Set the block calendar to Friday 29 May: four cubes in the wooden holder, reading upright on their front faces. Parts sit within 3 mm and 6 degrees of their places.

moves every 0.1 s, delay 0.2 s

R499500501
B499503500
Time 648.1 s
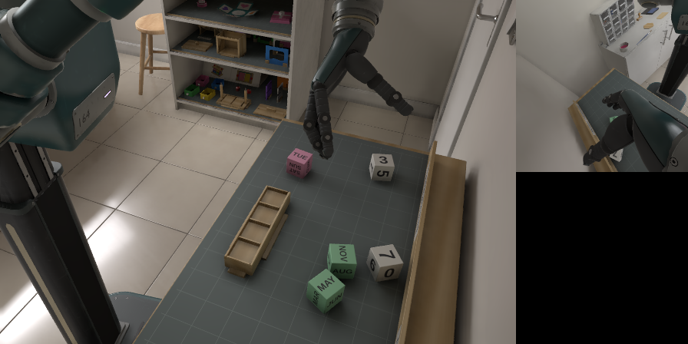C540 R535581370546558433411536470096t515488623i521606624m504606625r487607622l472604602e477519365

B496511500
B492522500
B488533500
B484542500
B482549500
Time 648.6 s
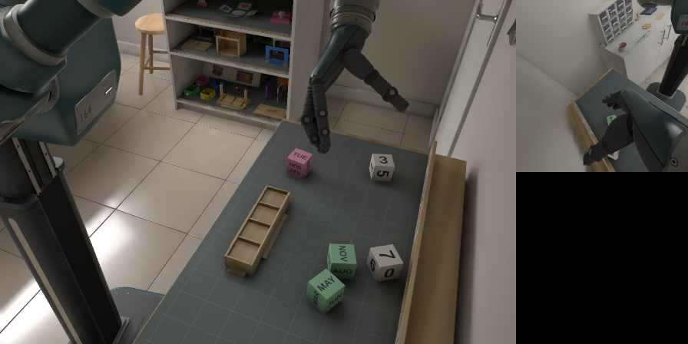C540 R534582378546558433411536470096t515488623i521606624m504606625r487607622l472604602e476519375

B480554500
B479557500
B479558499
B480556499
B481552500
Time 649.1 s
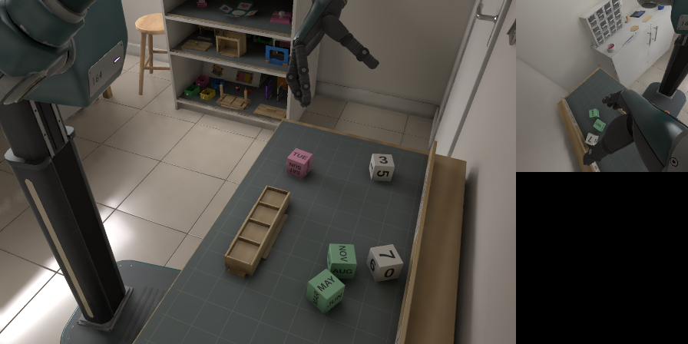C540 R530581410546558433411536470096t515488623i521606624m504606625r487607622l472604602e471519405

B483547500
B485540500
B489532500
B492521500
B496510500
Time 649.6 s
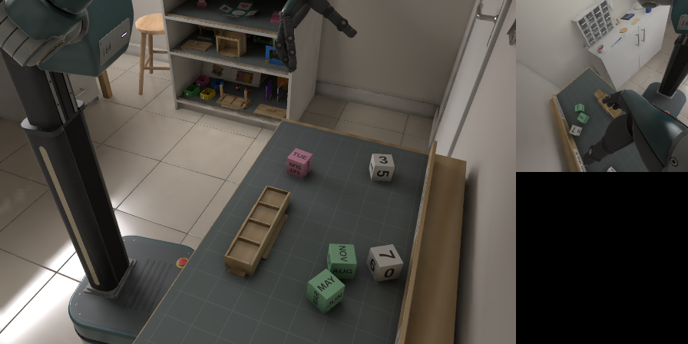C540 R527582435546558432411535470096t515488623i521606624m504606625r487607622l472604602e469519428

hold
R498499497
hold
hold
hold
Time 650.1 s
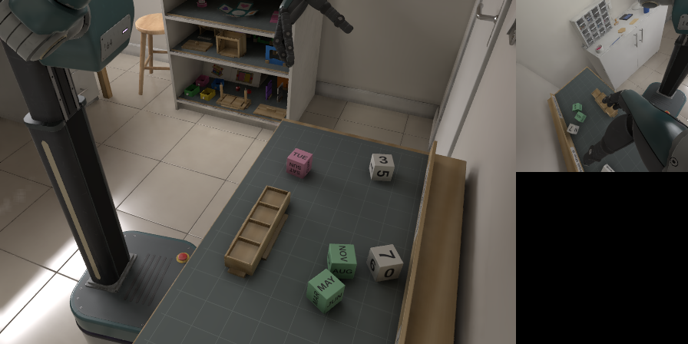C540 R527582437546558433411535470096t515488623i521606624m504606625r487607622l472604602e468519434

hold
hold
hold
hold
Rr500498500
Ri501500500m501500500r500475500l501490505
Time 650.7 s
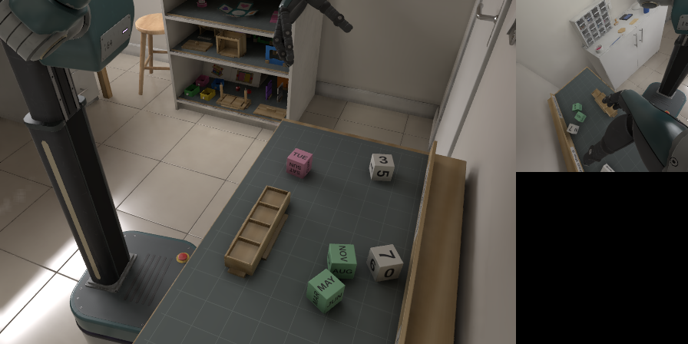C540 R527581438546558433411535470096t515488623i521606624m504606625r487607622l472604602e468519434

Ri502500500m502500500r501445484l504460505
Rr502440459l507438484
Ri502500500r503461446l506447457
Rr502486464l503474456
Rl500497472
Rr500500498l500500492
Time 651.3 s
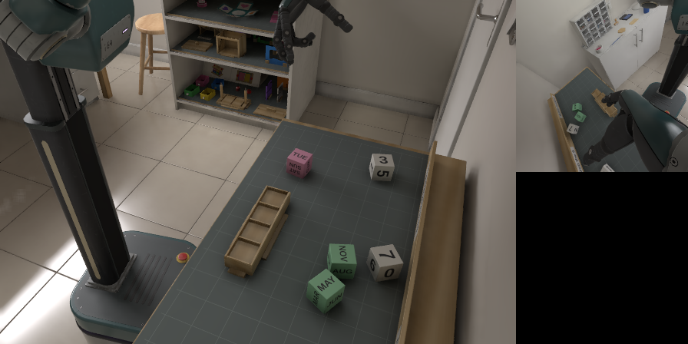C540 R527581438546558433411535470096t515488623i523605624m506606625r489541584l478542589e468519434

R499500499500499500500t500503501i500495501m500497500r500501496l500501496
R498504494500496501500t500505501m500495500e502502488
R497509486500491502500r500500497e503505473
R497518473500483504500t500504501i500497500e501506455
R496525461501476506500t500501500i500499500m500498500e495503446
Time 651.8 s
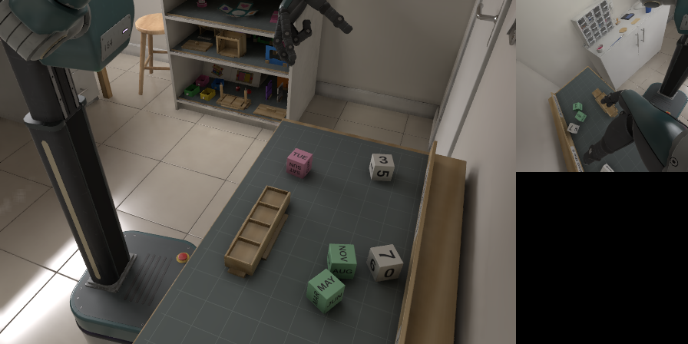C540 R527582437547558434412535468096t515490624i524601625m506604625r490541567l478539560e468519432

R496529454501471507500i500501500e491508437
R496531451499469507500e486511435
R496533451498469507500e481512439
R497532452498469507500e477522434
R497532453497468507500e471539425
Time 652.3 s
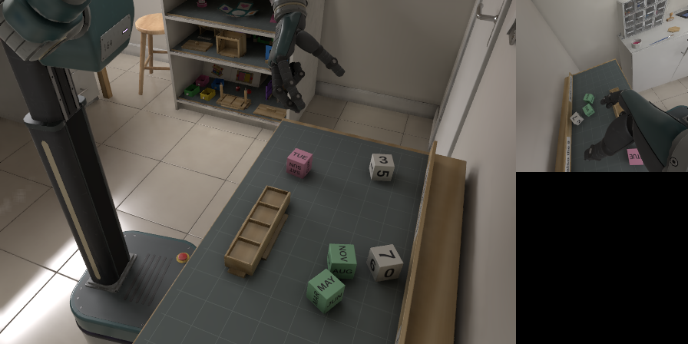C540 R526596417566564461432527432092t515493624i524601625m506600625r490540566l478539560e464522402

R498533452497468506500e462552424
R498533452496469505500e452556431
R498532452495469505500e443558441
R499531452494469504500e438553453
R500531450493469503500e440546467
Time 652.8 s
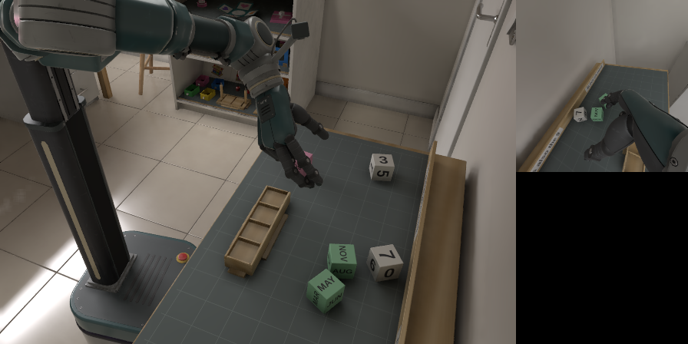C540 R525615391569572499481517403092t515493624i524601625m506600625r490540566l478539560e445543364

R500532450493469502500e443539477
R500532451493470502500e454529486
R500530454493472501500e469518493
R501525460494475500500e481514496
R501517470496483499500e491511498
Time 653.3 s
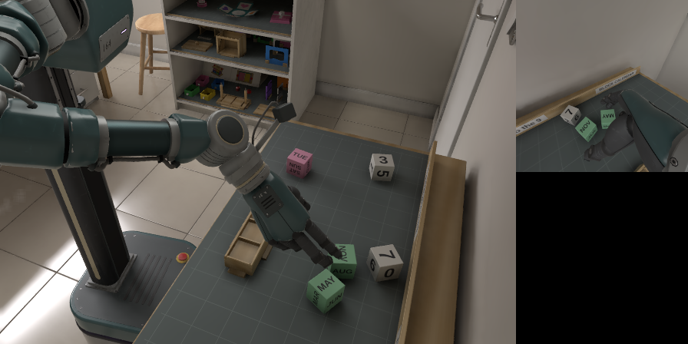C540 R524633366556578528537506407092t515493624i524601625m506600625r490540566l478539560e415566347

R501510481497490499500
R500504493
hold
R500499501500500500500
hold
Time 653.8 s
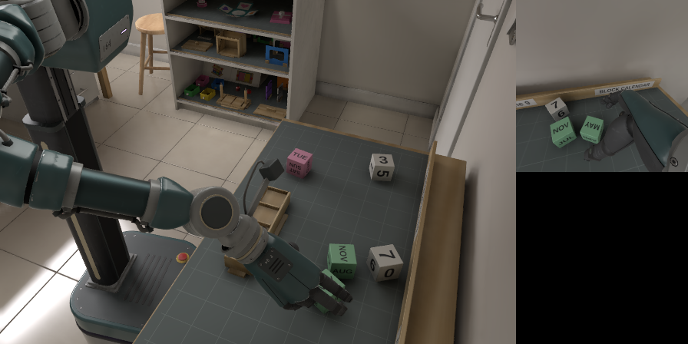C540 R524642352546580537562500422092t515493624i524601625m506600625r490540566l478539560e410570346

hold
hold
hold
R499498502
hold
R499498502
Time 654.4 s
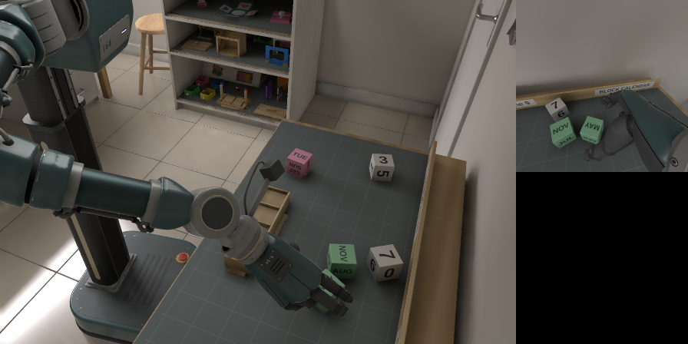C540 R524642352546580537563500422092t515493624i524601625m506600625r490540566l478539560e410570346

hold
hold
R499501501t500501500i500499500
R501508502t500507500i500494500m500494500
R503516502t500513500i500488500m500488500
R505520504t500512500i500489500m501488500
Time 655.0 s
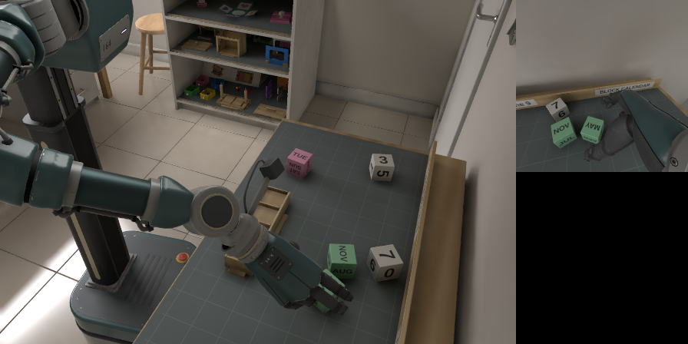C540 R524641352546580537562500422092t515494624i524600625m506600625r490540566l478539560e410570346

R505520504t500512500i500489500m501488500
R503514504t500513500i500489500m500488500
R501507503t500513500i500489500m500488500
R500502503t500511500i500488500m500488500
Rt500501500i500498500m500498500
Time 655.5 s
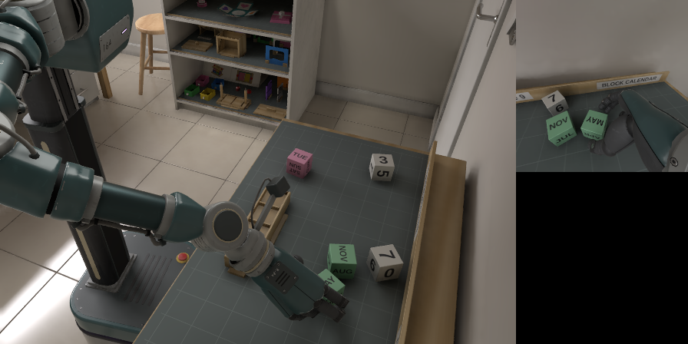C540 R527651353546580537563500422057t515511624i524584626m507583625r490540566l478539560e415574347

Rt501512498i499493499m500494498r500500498l501500498
Rt502527493i499488498m499488496r500500497
Rt503536488i498482496m499482494l501500497
Rr500500497
R499498501i498481495m500481494r500500497l501500497
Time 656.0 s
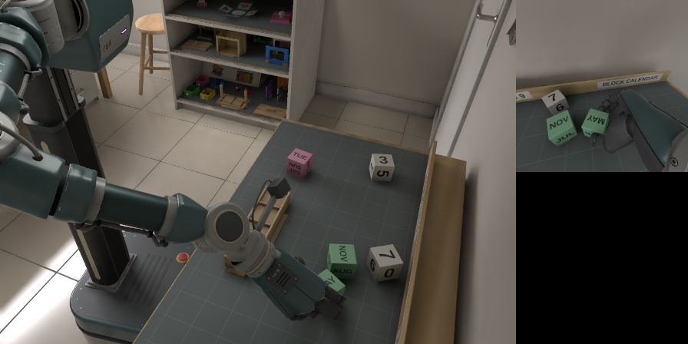C540 R527652354546580537562500422039t516521624i523575625m506575625r490540564l479539559e416575347

R499492502t502531490m500482495r500500497
R498485502500501500500t502529491i499483496m500483495r500500497l500500498
R494479502500506500500t502526493i499485497m499485496r500500497l500500498
R490477503500512500500t501523494i499488498m499487497l500500498
R485484504500518500500t501520495m499489497r500501498l500501498
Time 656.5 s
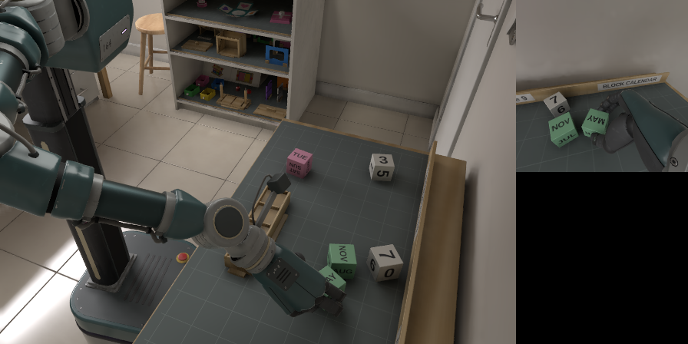C540 R527648354547580536561500421038t515521624i523574625m507574625r490540560l479539555e413573347

R482494504500524500500t501519496i499490498l500501498e497499499
R480499503500528500500t501517496m500490497r499501499
R480499504499530500500i500491498r499501499l500501499
R479500505500530500500
R480500505500528500500t501520495i499490498m500490497r500501499l500501499
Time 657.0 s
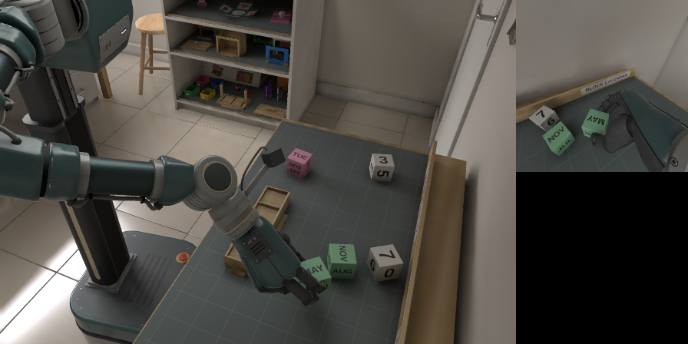C540 R518642354558580514524500403039t515520624i523574625m506574625r490541557l479540552e412573347

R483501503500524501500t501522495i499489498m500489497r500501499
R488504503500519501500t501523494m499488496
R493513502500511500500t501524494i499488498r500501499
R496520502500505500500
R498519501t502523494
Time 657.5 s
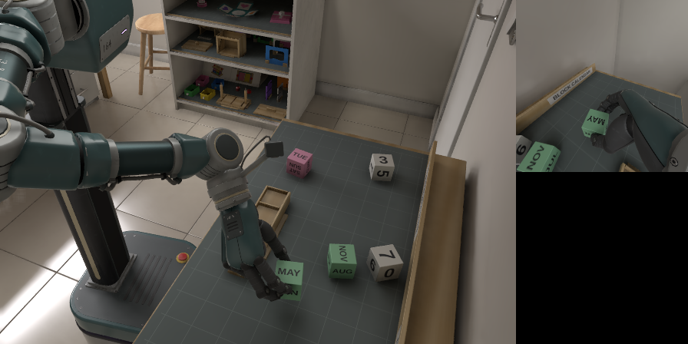C540 R510643354558580488480500402038t515520624i524574625m506574625r490542556l478542551e420576348

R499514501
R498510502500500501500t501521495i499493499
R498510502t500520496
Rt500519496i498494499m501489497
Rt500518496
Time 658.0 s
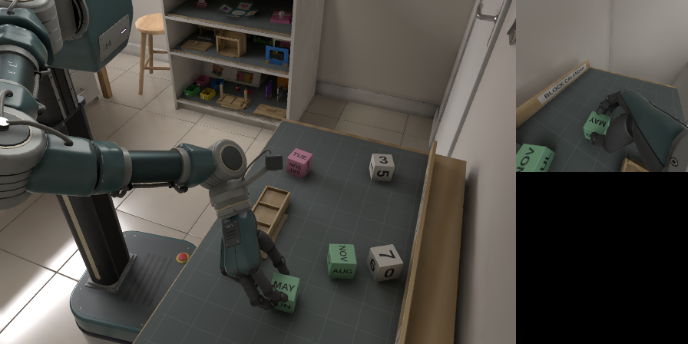C540 R509649354559580485477499403036t516521624i525571625m505574625r490543556l478542551e423578349

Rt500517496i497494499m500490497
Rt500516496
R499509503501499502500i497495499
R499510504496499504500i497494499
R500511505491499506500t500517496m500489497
